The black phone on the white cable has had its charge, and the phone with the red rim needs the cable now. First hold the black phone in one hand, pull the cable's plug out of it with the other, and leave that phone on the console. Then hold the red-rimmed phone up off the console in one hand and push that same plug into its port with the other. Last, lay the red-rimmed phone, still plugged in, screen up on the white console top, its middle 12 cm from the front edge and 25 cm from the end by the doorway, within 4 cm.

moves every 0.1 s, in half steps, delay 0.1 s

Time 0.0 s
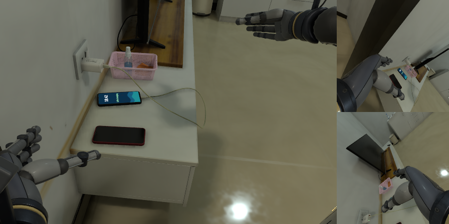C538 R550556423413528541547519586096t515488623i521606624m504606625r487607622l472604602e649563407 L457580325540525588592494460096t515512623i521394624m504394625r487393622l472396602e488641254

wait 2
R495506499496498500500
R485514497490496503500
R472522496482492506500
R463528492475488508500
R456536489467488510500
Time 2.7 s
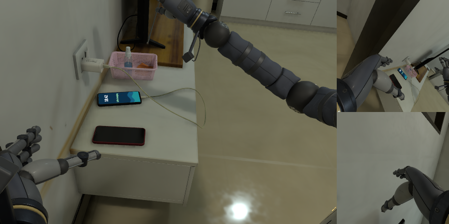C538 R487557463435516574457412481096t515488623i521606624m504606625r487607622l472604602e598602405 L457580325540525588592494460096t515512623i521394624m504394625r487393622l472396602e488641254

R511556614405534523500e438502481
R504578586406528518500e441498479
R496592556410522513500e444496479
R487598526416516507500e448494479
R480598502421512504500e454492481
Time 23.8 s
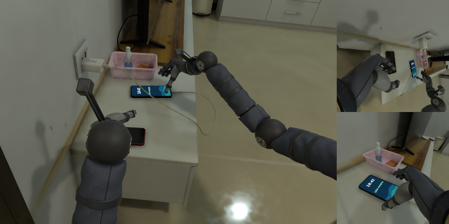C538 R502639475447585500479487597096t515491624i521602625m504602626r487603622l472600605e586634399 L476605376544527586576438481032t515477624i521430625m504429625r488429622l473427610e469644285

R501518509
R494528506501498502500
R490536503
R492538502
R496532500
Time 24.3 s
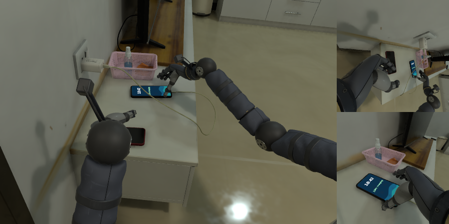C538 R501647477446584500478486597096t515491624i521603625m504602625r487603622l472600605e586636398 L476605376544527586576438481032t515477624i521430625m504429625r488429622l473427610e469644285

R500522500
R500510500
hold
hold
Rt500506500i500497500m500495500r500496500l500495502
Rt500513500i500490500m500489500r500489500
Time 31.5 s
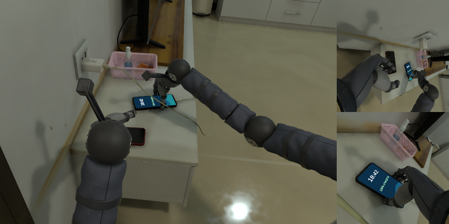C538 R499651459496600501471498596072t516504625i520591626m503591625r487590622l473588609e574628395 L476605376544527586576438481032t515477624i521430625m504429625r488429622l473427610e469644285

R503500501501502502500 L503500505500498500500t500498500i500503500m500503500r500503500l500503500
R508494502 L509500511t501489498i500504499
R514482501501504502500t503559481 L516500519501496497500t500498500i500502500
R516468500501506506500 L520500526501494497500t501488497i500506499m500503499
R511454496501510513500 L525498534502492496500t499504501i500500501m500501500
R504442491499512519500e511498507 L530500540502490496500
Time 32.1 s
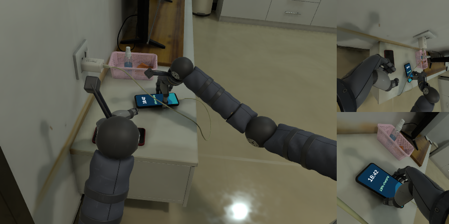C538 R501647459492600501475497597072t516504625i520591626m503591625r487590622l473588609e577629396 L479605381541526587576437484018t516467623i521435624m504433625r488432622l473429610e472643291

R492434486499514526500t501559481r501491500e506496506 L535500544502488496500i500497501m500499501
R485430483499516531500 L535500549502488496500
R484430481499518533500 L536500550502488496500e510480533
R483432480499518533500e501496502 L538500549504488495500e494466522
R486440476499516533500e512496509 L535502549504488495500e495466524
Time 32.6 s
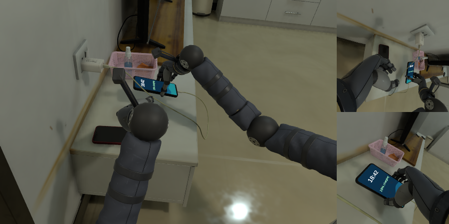C538 R498629455466594503491494599072t514504624i520591626m503591625r487591622l473588609e577629397 L488605394532523592575434490027t515474624i521432626m504432626r488432622l473429610e475639301

R489448469500516532500e519500512 L533506548502490496500e512480532
R490458464499518533500e513512502 L531512545503490501500e524496533
R493466460499518533500 L526520540504490502500e527504526
R494470457498516532500e502526487 L519530537505492504500
R494468457498516532500e507516496 L515538533505494509500
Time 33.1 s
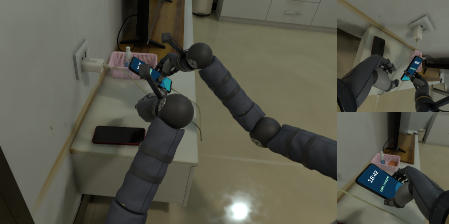C538 R494616445438578511511496599072t513504624i520591626m503591625r487591622l473588609e580633397 L496610408522519596576435496027t515474624i521432626m504432626r488432622l473429610e480638308

R492468458499518533500e503516494 L509544527504494511500
R492470458499518533500e502516492 L504546523505494513500e521530497
R492472458499516531500e502510496 L501540518504496511500e520528495
R493474465500514528500e499508494 L501532513503496510500
R497480474499512522500e497506495 L501522509
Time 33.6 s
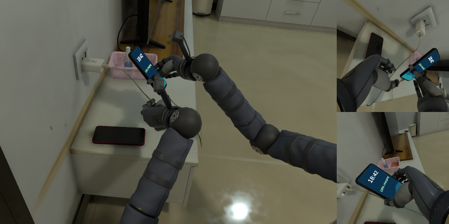C538 R491608435422559520526502596072t513504624i520591626m503591625r487591622l473588609e580636395 L497620414516518597582443497027t515474624i521432626m504432626r488432622l473429610e485644307

R496488481498508513500e499502498 L501514506502498503500
Re501500502 L502508503
R499496498501500502500
hold
hold
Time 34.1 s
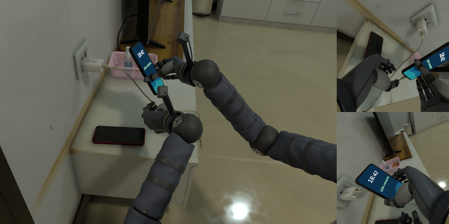C538 R491606432418552524531505595072t513504624i520591626m503591625r487591622l473588609e580636395 L497623415514517598583445497027t515474624i521432626m504432626r488432622l473429610e486645307

L500500504
L501500513t501498500i500501500m500501500r500501500l500502500
L502500524503500501500t500499500
Rt506559482i501466496r500491500 L505500532504500500500t500499500r500502500
L505500532506500499500t500499500i500501500m500501500
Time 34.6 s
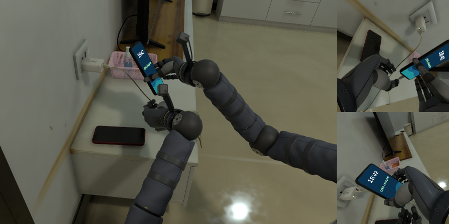C538 R491606432418552524530505595072t513504624i520591626m503591625r487591622l473588609e580636395 L498623420515515598583445496025t515473624i521433626m504433626r488433621l473431610e488644310

L504498530
L506498526
L509498523
L505500516
L502500511
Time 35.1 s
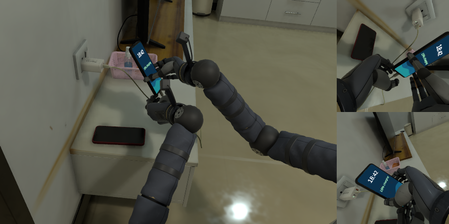C538 R491606432418552524530505595072t513504624i521591626m504591625r487591622l473588609e580636395 L499623427515514598583445495023t515472624i521434626m504434626r488434621l473431610e491642314

hold
hold
Lt500496500i500505500m500505500r500504500l500505500
Lt500495500i500506500r500505500
Li500506500m500506500r500505500l500505500
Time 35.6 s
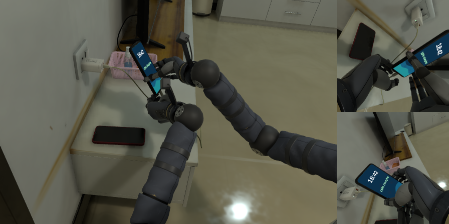C538 R491606432418552524530505595072t513504624i521591626m504591625r487591622l473588609e580636395 L499623428515513598583445495016t515469624i521438626m504437626r488437622l473435610e492642314

Lt500496500i500506500m500506500r500505500l500506500
Lt500496500i500506500m500506500r500505500l500506500
Lt500496500i500506500m500506500r500505500l500506500
Lt500495500i500507500m500506500r500505500l500506500
Lt500495500i500502499m500505499r500505500l500505500
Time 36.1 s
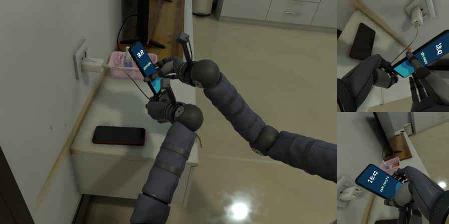C538 R491606432418552524530505595072t513504624i521591626m504591625r487591622l473588609e580636395 L499623428515514598583445495003t515464625i521445626m504446626r488445622l473444610e491642314

Lt501489496i500507497m500503498r500507500l500506499
Lt504467484i498521491m500510494r500507500l500506499
Rt507559482 Lt507452469i497531485m501516492l500504500
Lt508450464i496533482m502517491r501509496
Lr502509495
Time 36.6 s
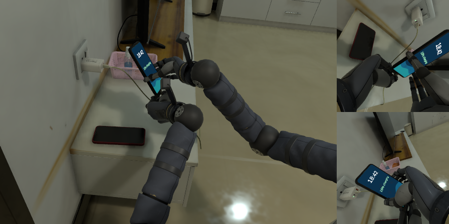C538 R491606432418552524530504595072t514504624i521591626m504591625r487591622l473588609e580636395 L499623428515513598583445495000t515461624i522447626m503448626r487451622l473451609e491642314

Lt508450464i496533481
hold
hold
L502502499
R499496498 L503504498
R497494499 L504506500
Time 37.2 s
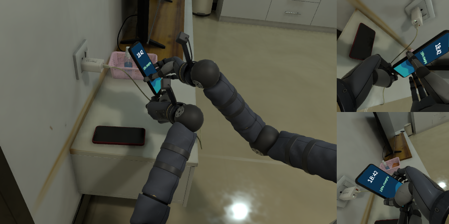C538 R491606432418552524530505595072t514504624i521591626m504591625r487591622l473588609e580636395 L499623427514513598583445495000t516461624i521447626m502448626r488452622l473451609e492642314

R498492501 L506508499
R498490501e501490506 L508512498
R496488500e504484511 L508514498
R496486500e504482511 L510516497
R497482502e504484511 L511518496
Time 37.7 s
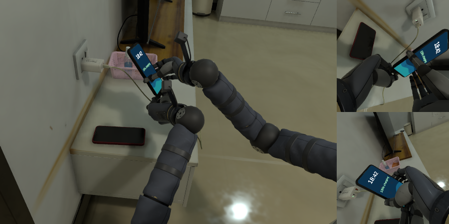C538 R490606432419553523531505595072t510504624i520591626m503591625r486592621l473588609e581634396 L500624427514512598583445495000t517461624i522447626m502449626r488453621l473451609e492643314

R495480503e500486507 L513520495
R495480503t510560482i500467496m502482498r502491500 L513522495
R495476503 L515522494t506450464m503515491r501505497
R493474504 L517524493
L517526493e500508493
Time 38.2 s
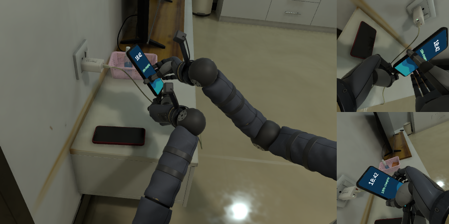C538 R489606432419554523531506595072t507504624i519591626m502592625r487592621l473588609e581633397 L501625427514512598584445495000t521460624i522446627m504450625r489454620l473451609e493644313

R496474505 L515528494
R496474505 L515528494
R494472506
L512526493
R495472503
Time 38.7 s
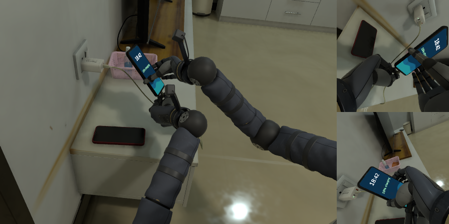C538 R489606433419554523531506595072t505504623i518591625m502592625r487592621l473588609e580632397 L502626427514511598584446495000t524459624i522446627m504451625r489455619l473451609e492644313

hold
Rt514560482r501491500
hold
L512526493
R496472505 L514528492
R494470506 L516530491
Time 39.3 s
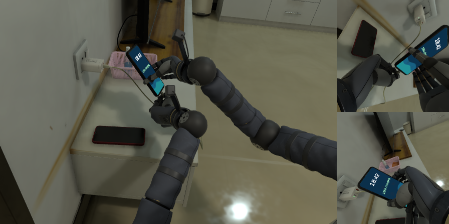C538 R489606433419554523532506595072t502504623i518591625m502592625r486593621l473588609e580632397 L502626427514512598584446495000t524459624i522446627m504451625r489455619l473451609e493644313

R493468504 L516530491
hold
L508516493499500498500
Rt509560482
hold
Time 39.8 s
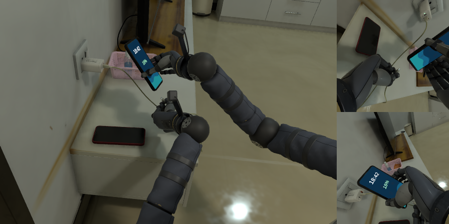C538 R488602433418552524531505595072t509504624i520591626m505591625r488592621l473588609e579630397 L504630426514513598583445495000t525457623i521444627m504454624r489458618l473451609e493647312

hold
Rt507560482
hold
L500496500
hold
hold
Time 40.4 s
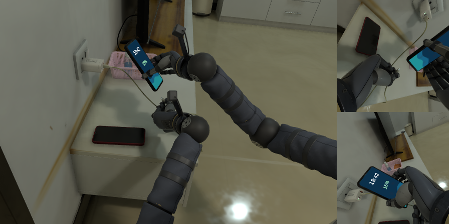C538 R488602433418552524530505595072t506504624i521591626m505592625r488592621l473588609e579631397 L504630426514513598583445495000t525457623i521444627m504454624r489458618l473451609e493646312

hold
R503504505500498496500 L502500499
R504510511499494491500 L502500496
R507516519499492482500t508559482r500491501 L505498493501502502500
R509522527499488475500 L506498490
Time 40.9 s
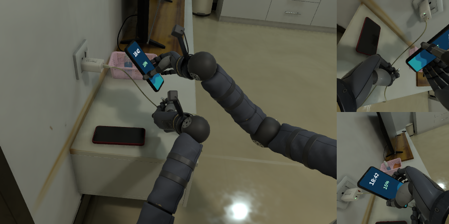C538 R489605436423560520526502597072t504504623i521591626m505592625r488593621l473588609e580630398 L505630424515513598583445494000t525457623i521444627m504454624r489458618l473451609e493647311

R509526532502486471500 L508498486503502501500
R510530533501486469500r500492500 L510498485503504501500
R510528533500486468500 L512496481504504502500
R510530533500484468500 L513498479504504502500e489508485
R509530532501484469500 L514498476504504502500
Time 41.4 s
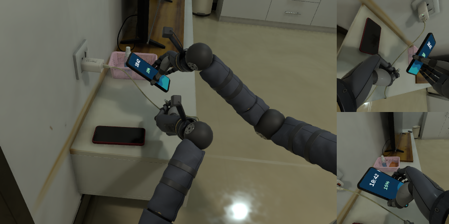C538 R492615445442581510511496599072t503505623i521591626m505592625r489594621l473588609e583624402 L508629420518510598584447490000t525457623i521444627m504454624r489458618l473451609e492649308

R509532532501486469500 L515496475504506502500
R509534532499486470500t512559483 L518496471505506501500
R508542530498486473500 L518496471506506503500
R510552529499486475500 L518498471505504504500
R510560529499488475500e504496502 L518496471504504502500e490508483
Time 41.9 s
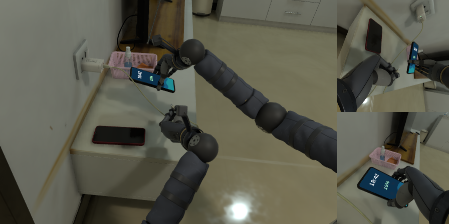C538 R495626453462592503498496600072t503505623i521591626m505592625r489593621l473588609e582620403 L513628413522507597585449484000t525457623i521444627m504454624r489458618l473451609e491653303

R512566528498488476500 L519496473504506502500
R511564526499488478500t513559483 L517496474505506504500
R506562522498488480500 L515496475505506501500
R502556520498490485500 L512496477505504501500
R494544513498494489500 L509498481504504502500
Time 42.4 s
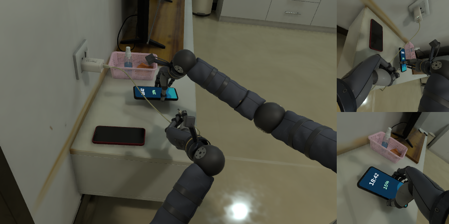C538 R498644459481598498486499599072t506504624i521591626m505592625r489593621l473588609e581620402 L517627406527503596585452478000t525457623i521444627m504454624r489458618l473451609e489656298

R484534505500496493500 L511498484
R484522500 L509498488503502501500
R486516499 L507498489e494500494
R493510500 L504498491501502502500
R497502499 L504498495
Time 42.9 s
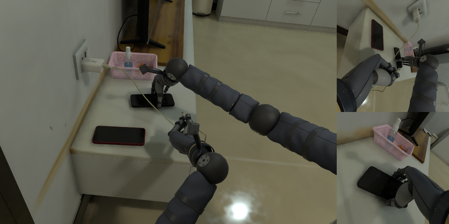C538 R494651460485599498484500599072t506504624i521591626m505592625r489593621l473588609e576620400 L519627402529502596585454475000t525457623i521444627m504454624r489458618l473451609e488657296

R500500500
Rt506547491i499474498m500486499r499493500
R499500498t501517500i500491500m500495500r500498500 L499500498
Rt500499500i500501500m500501500r500501500l500501500
Rt500498500i500502500m500502500r500503500l500502500
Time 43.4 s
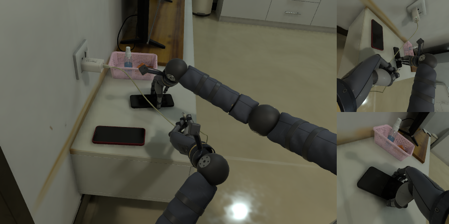C538 R494651460484599498485499599076t505501623i521592626m505593625r489593621l473589609e576620400 L520627402529502596585454475000t525457623i521444627m504454624r489458618l473451609e488657296

Rt501498499i500504500m500504500r500504500l500503499
Rt501498499i500504500m500505500r500505500l500504499
Rt505488499i500510499m500513500r500508500l500508497
Rt506487500i500510499m499511500r499508500l499512495
Rt506493501i500507499m499509500r499507500l499508496
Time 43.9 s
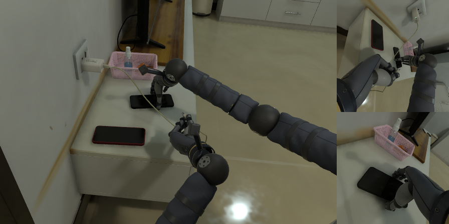C538 R494651460484599498484500599096t510490623i521603625m505605626r488603621l472597606e576620400 L520627402529502596585454475000t525457623i521444627m504454624r489458618l473451609e488657296

Rt504501502m499502500r499503500
Ri500498501r500499500
Rt502503501i500496501m500499500r500495500
Ri500496501r500496500
hold
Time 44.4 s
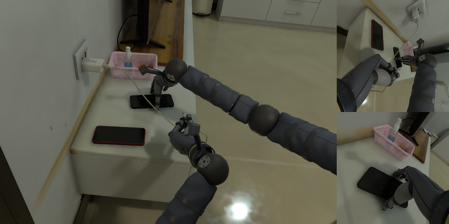C538 R494651460484599498484500599096t515492624i521601625m504607626r488602621l473598606e576620400 L520627402529502596585454475000t525457623i521444627m504454624r489458618l473451609e488657296

hold
R507498500501496509500t500499500i500502500r500501500l499504498
R514496501501492518500
R524498502502490527500i500501500r500501500
R526496501503488533500m500498500
R529498502504486535500m500496500l500502499
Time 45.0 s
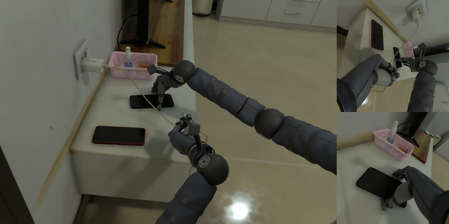C538 R497650460470595498479496598096t515492624i521603625m504607626r488603621l472600605e590630403 L520627402529502596585454475000t525457623i521444627m504454624r489458618l473451609e488657296

R528500500503486533500e577540506
R524502502503488529500
R517500502501492522500
R509500499501496513500
hold
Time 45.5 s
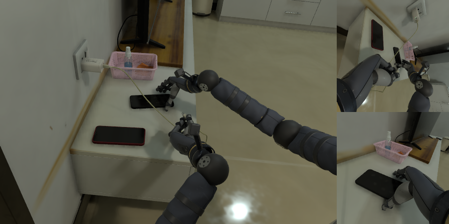C538 R502650460446584496471487595096t515492624i521603625m504603626r488603621l472602604e604638403 L520627402529502596585454475000t525457623i521444627m504454624r489458618l473451609e488657296

R500500500
Rt500504500i500497500m500496500r500495500l500497502
Rt500512500i500490500m500489500r500487500l500491504
Ri500489500m500489500r500489500l500491504
Rt500505501i500498500m500499500r500497500l500497502
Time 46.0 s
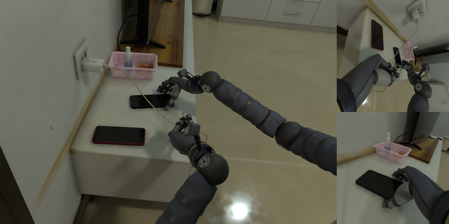C538 R503650460446584496471486595077t515501624i521593626m504594626r488592621l472594607e604638403 L520627402529502596585454475000t525457623i521444627m504454624r489458618l473451609e488657296

Rt501525499i500487500m500493499r500496500l500498501
Rt502540494i500479499m500488499r500495500
Rt504554485i499471497m500483498r500492500l500495502
Rt502542489i499485498m500485499r501492501
Rt499535490i500491498m501477498r501492501l500494501
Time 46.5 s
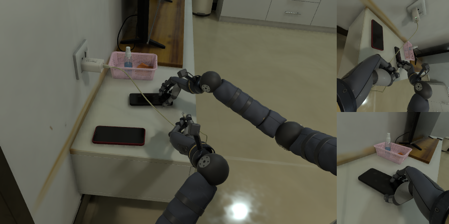C538 R502649460446584496471486595048t521518625i520565624m503597625r486598621l472591609e604638403 L520627402529502596585454475000t525457623i521444627m504454624r489458618l473451609e488657296

Rt494523494i500502500m502477498r502493501l501499500
Rt497514496i500499500m500481499r501495501l501500500
Rt499501500i500503501m499487500l500501500
R488512500t499477505i501512502m499503501r499486500l500493501
R471512503t498469504i501521501m500515501r498488500l499500500
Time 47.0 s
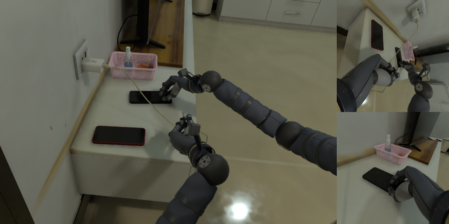C538 R502648461445584497472484595024t516532622i520569625m504572625r489592621l473586610e604637403 L520627402529502596585454475000t525457623i521444627m504454624r489458618l473451609e488657296

R469512499496500498500t499472502i501521501m500517501r498493501l500505499
R485514497r497498501l500505499
Ri500505500m500505500r498500501l500503499
Rt500498500r498501501
R500502500500500500500
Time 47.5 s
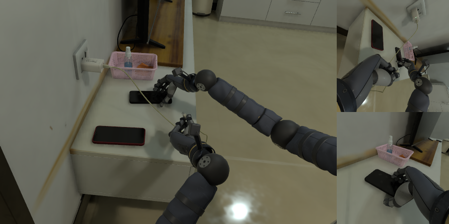C538 R498648461446584498472484595071t515504624i521590625m504590625r488586621l473590609e600636403 L520627402529502596585454475000t525457623i521444627m504454624r489458618l473451609e488657296

Rr498502501
Rr498503501
hold
Rr499503500
Rt500494500i500506500m500506500r499509499l500506497
R501502502r499511499l500507497
R500498500r500509499
